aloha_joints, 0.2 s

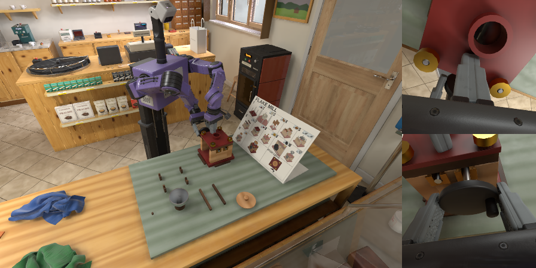R joints 114 7 50 127 15 124 111, 431 -118 113, 73 -46 -50, -54 -84 0, 70. L joints 98 -12 81 56 -45 -104 -98, 502 -138 157, 0 0 -100, -30 -95 0, 0. Torso joints 791. Base. Camera 948 -948 816, -44 68 -59, 84 54 -1
[1.717, -0.207, 1.416, 0.984, -0.784, -1.810, -1.708, 0.00, 1.990, 0.119, 0.866, 2.221, 0.259, 2.165, 1.945, 0.74, 0.791, 0.000, 0.000, 0.000]

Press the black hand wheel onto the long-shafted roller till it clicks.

[1.696, -0.217, 1.402, 0.968, -0.801, -1.793, -1.723, 0.01, 1.991, 0.141, 0.855, 2.215, 0.252, 2.143, 1.937, 0.64, 0.791, 0.000, 0.000, 0.000]
